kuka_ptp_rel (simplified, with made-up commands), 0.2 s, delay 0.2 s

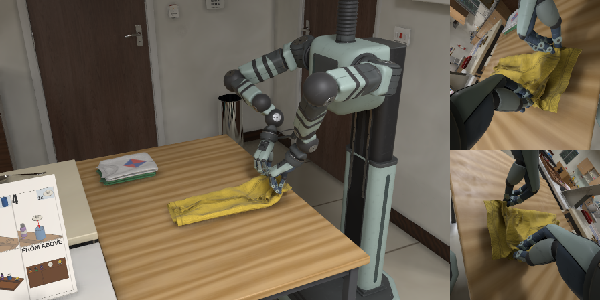R joints 64 34 82 129 57 58 -45, 327 -42 61, -8 1 -100, 86 50 -7, 0, tips 14 30 105, 18 42 106, 7 42 105, -11 39 102. L joints 101 21 33 131 16 50 -40, 341 79 60, -8 1 -100, -87 49 7, 0, tips 12 -39 104, 19 -46 106, 4 -38 103, -11 -38 102. Torso joints 791. Base. Camera 1047 1302 832, -35 -84 -41, -92 40 -3

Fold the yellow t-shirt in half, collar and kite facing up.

R: PTP_REL {A1 2.46, A2 0.07, A3 1.63, A4 -3.52, A5 0.61, A6 -7.77, A7 -1.09}
R: GRIP(0.2)
L: PTP_REL {A1 2.48, A2 0.59, A3 0.83, A4 -3.50, A5 0.95, A6 -9.17, A7 0.75}
